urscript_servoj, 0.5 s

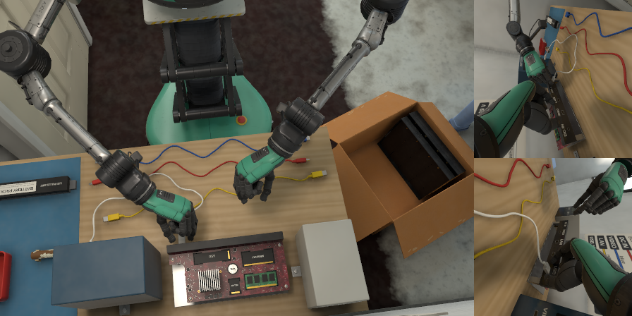R joints 82 39 -84 79 91 -29 -69, 678 -88 64, 66 1 -75, 4 100 5, 14, tips 15 26 125, 15 68 126, 7 43 72, -10 40 63, -22 40 57. L joints 99 47 -98 94 97 -31 -58, 621 86 115, 59 -3 -81, -2 100 -5, 16, tips 15 -25 124, 15 -69 125, 7 -43 74, -10 -40 66, -21 -39 60. Torso joints 226. Base. Camera 883 12 1004, -37 5 -93, 13 99 0
servoj([1.4310, 0.6838, -1.4591, 1.3860, 1.5860, -0.5105, -1.2025]) # right
rq_move(217) # right
set_thumb([0.015, 0.026, 0.125]) # right
set_index([0.015, 0.068, 0.126]) # right
set_middle([0.007, 0.043, 0.072]) # right
set_ring([-0.010, 0.040, 0.063]) # right
set_little([-0.022, 0.040, 0.057]) # right
servoj([1.7199, 0.8186, -1.7045, 1.6419, 1.6939, -0.5365, -1.0102]) # left
rq_move(213) # left
set_thumb([0.015, -0.025, 0.124]) # left
set_index([0.015, -0.069, 0.125]) # left
set_middle([0.007, -0.043, 0.074]) # left
set_ring([-0.010, -0.040, 0.066]) # left
set_little([-0.021, -0.039, 0.060]) # left
set_torso([0.226])
set_base([0.000, 0.000, 0.0000])

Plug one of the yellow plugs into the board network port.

servoj([1.5241, 0.8376, -1.5341, 1.6777, 1.0339, -0.5683, -0.4297]) # right
rq_move(219) # right
set_thumb([0.015, 0.027, 0.125]) # right
set_index([0.015, 0.067, 0.126]) # right
set_middle([0.006, 0.043, 0.074]) # right
set_ring([-0.010, 0.040, 0.065]) # right
set_little([-0.021, 0.040, 0.059]) # right
servoj([1.7855, 0.9062, -1.7917, 1.8419, 1.0810, -0.5722, -0.2214]) # left
rq_move(215) # left
set_middle([0.007, -0.044, 0.074]) # left
set_ring([-0.010, -0.041, 0.065]) # left
set_base([0.000, 0.000, -0.0001])
